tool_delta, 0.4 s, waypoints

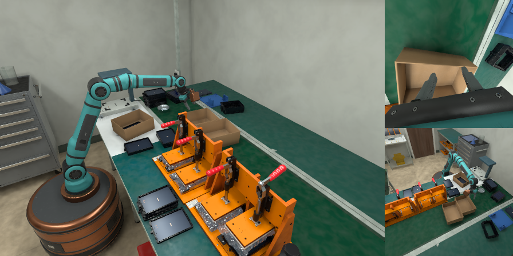R -18 818 1620, 40 91 7, 54 -30 79, 60. Base. Camera 967, -1 54 84, 100 1 0

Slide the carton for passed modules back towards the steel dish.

R471393483530518543499 B500500500
